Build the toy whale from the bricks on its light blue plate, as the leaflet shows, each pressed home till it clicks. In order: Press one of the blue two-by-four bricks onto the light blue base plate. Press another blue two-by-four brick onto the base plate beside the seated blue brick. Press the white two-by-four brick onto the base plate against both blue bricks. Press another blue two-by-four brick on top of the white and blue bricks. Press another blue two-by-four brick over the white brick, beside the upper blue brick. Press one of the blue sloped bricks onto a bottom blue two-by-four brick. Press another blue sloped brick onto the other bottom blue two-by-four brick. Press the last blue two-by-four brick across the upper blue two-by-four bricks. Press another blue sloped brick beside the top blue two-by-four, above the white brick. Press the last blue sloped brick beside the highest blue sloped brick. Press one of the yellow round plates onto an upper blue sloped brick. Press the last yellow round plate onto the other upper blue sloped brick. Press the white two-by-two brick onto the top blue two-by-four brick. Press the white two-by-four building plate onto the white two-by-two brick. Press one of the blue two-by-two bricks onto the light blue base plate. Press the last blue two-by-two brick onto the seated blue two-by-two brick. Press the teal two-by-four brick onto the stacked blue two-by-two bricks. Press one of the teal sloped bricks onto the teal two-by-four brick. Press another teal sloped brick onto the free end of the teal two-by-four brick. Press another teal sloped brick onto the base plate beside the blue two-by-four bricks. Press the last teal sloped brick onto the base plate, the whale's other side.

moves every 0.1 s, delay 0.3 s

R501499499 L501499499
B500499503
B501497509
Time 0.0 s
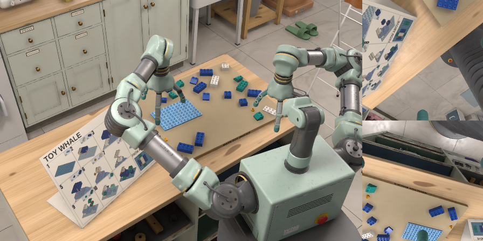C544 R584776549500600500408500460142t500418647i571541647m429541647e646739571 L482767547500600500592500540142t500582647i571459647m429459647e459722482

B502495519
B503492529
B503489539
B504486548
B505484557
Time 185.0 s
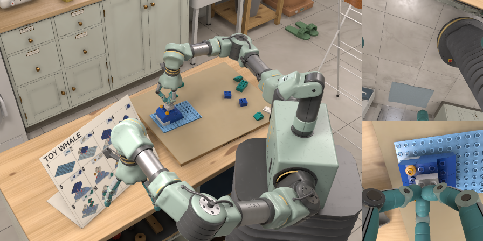C544 R485815609488599501598512484000t500491643i506503643m493503642e558763633 L466767451500600500509500600142t500582647i571459647m429459647e512723399

R501505499
R501508499i505503502
R501513499m496503502
R502516499i505503502m495504503
R501517500i506504503m493505504
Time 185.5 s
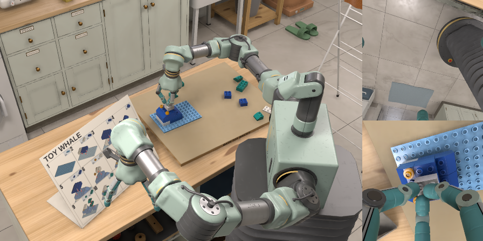C544 R485817609488599503597512478006t500486647i508505645m491504645e557764633 L466767451500600500509500600142t500582647i571459647m429459647e512723399

R501516500i507505505m491506506
R501514501i508507506m488507507
R502509501i509508507m486508508
R502503502i510509507m485509509
R502497501t500500499i511510507m483510509
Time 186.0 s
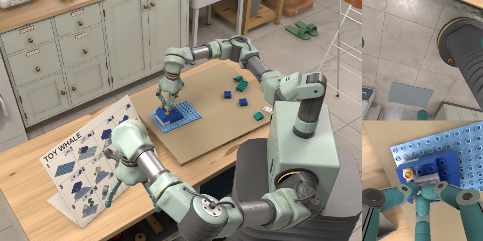C544 R485818609487599503597513478003t500486647i508503643m495503642e557765633 L467767450500600500509500600142t500582647i571459647m429459647e512723399

R502491501i513510507m482510509
R503486499i513509506m482509508
R504484499i511507504m484508505
R503487499i503501500m495502501
R502492499t500500501i495495497m507496497
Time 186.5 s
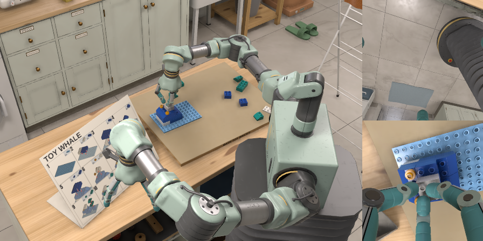C544 R484815609489599503597512478024t500486646i518512650m480512651e557764633 L466768451500600500509500600142t500582647i571459647m429459647e512723399

Ri493494497m510494496
Ri494496497m509495496
hold
R503498499t500496500i502501499m499501499
R511500500t500488500i510506500m490506500
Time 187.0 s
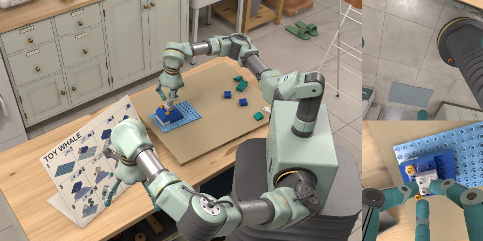C544 R485813609488599503597512478015t500486647i513508647m486508647e557762633 L466767451500600500509500600142t500582647i571459647m429459647e513723399

R523502502500501500500t500482500i515509500m485509500
R540505505499503500500i513507500
R554508507499505499500
R565510509499506498500
R571511510499507498500
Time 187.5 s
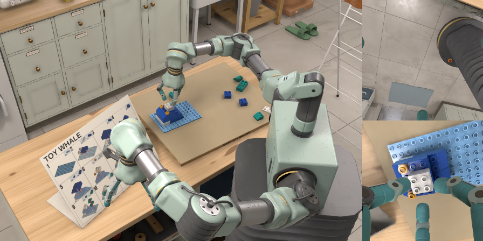C544 R494814611488599503596512476046t500468647i526515647m474515647e563763635 L466767451500600500509500600142t500582647i571459647m429459647e513723399

R574511510499508497500
R574511510499509497500
R574511509499509497500
R574511510499509497500e571497494
R574511510499509497500e572498488
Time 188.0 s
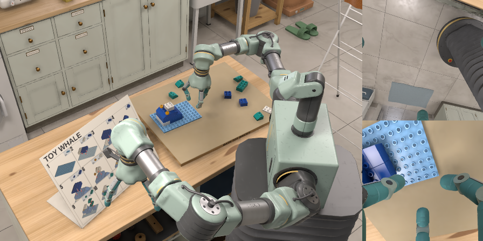C544 R525819615492600503593508465050t500467647i529516647m472517647e592764640 L466767451500600500509500600142t500582647i571459647m429459647e512723399

R574512510499510497500e573501483
R574511510498510497500
R574511510498509497500
R574512510498508497500
R573512510499507497500e566494459
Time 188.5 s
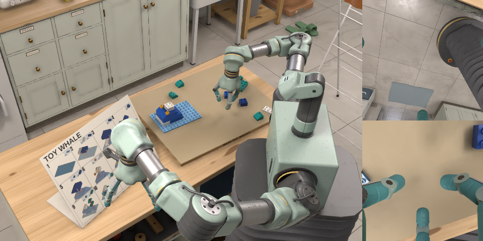C544 R554824620496600502588505452050t500467647i529516647m472517647e626763634 L466767451500600500509500600142t500582647i571459647m429459647e512723399

R569510509499507498500e560494456
R563509508500505499500e551497456
R550507506500504499500
R537505505500502499500
R520502503
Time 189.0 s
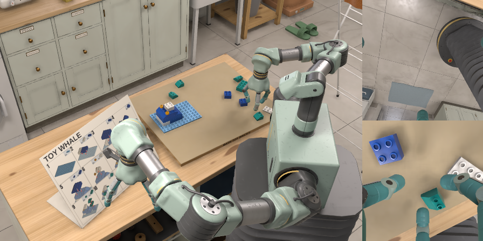C544 R585830625499600500582501443050t500467647i529516647m472517647e655760616 L466767451500600500509500600142t500582647i571459647m429459647e512723399

R509500501
hold
hold
hold
R501506499
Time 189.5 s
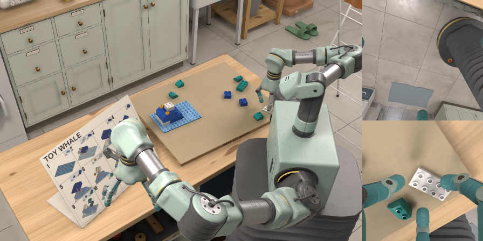C544 R595832626500600500581500441050t500467647i529516647m472517647e662759608 L466767451500600500509500600142t500582647i571459647m429459647e512723399

R501514499
R501519500
R501517500
R501510500
R501504499
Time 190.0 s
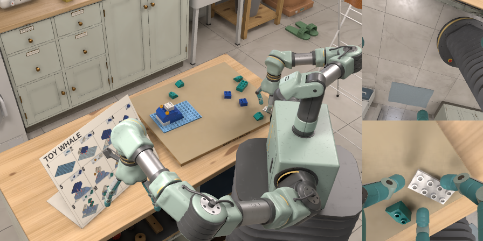C544 R595836626500600500581500442050t500467647i529516647m472517647e661760609 L466767451500600500509500600142t500582647i571459647m429459647e512723399

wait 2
Rm499500500
Rt500505499i497498500m503498500
R501500499500501499500t500512500i490495500m510494500
hold
Rt500501499i498499499m502499499
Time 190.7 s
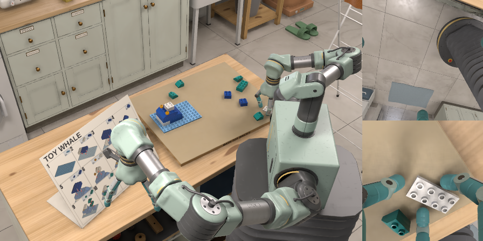C544 R595838626500600500581500442050t500467647i529516646m472516646e661761610 L466767451500600500509500600142t500582647i571459647m429459647e512723399

R501501499501500501500t500505498i493496497m507496497
hold
hold
hold
hold
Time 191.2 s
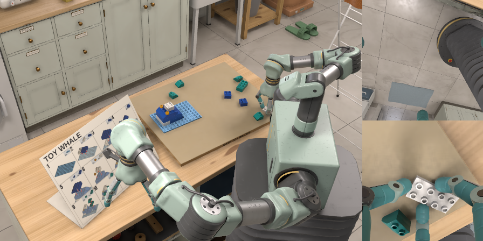C544 R595839626500600501581500441031t500478646i521512646m480511645e661762609 L466767451500600500509500600142t500582647i571459647m429459647e512723399

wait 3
R501498500499500499500
R501489500
R500477499e500492500
R495461498500501500500
R485452497500503500500t500501499i495499498m506498498
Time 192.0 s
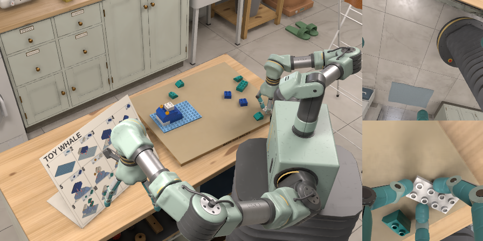C544 R595837626501600500581499441027t500480645i520510645m481510645e661761610 L466767451500600500509500600142t500582647i571459647m429459647e512723399

R465456495500504500500t500502499i493498498m507498498
R445468492500505500500t500503499i492497497m508497497e454498543
R431482491500506500500t500503499i491497497m509497497e437508553
R426489491500507500500t500503499i490497496m510497496e427511552
R426492491500508500500i489497495m511497495e422512547
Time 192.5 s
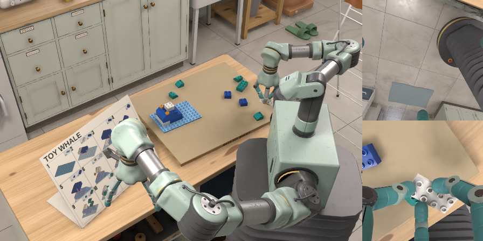C544 R581820624501600500578500437024t500483644i520509645m481508645e654755617 L467767450500600500509500600142t500582647i571459647m429459647e512723399

R426493490500508500500t500502499m511497495e417510539
R426491490500509501500e416509531
R427493489500509501500e416511524
R426492489500509501500
R426492490501508500500
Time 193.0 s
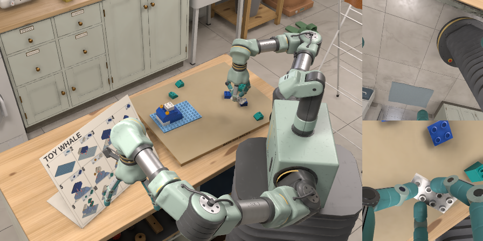C544 R551818621501600500570499429022t500485643i520508645m481508645e620760636 L466767451500600500509500600142t500582647i571459647m429459647e512723399

R426493491501508500500
R427493491501508501500
R427492490500507501500
R428492490500507501500
R431494490500505501500
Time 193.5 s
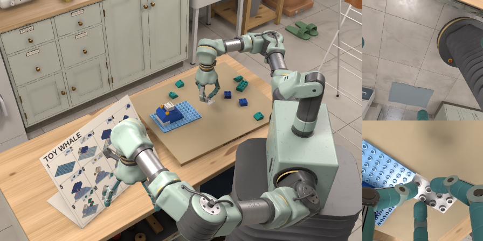C544 R518815617501600500560499420022t500485643i520508645m481508645e584764640 L466767451500600500509500600142t500582647i571459647m429459647e512723399

R438497491501505501500
R452502493
R467505495
R483505497
hold
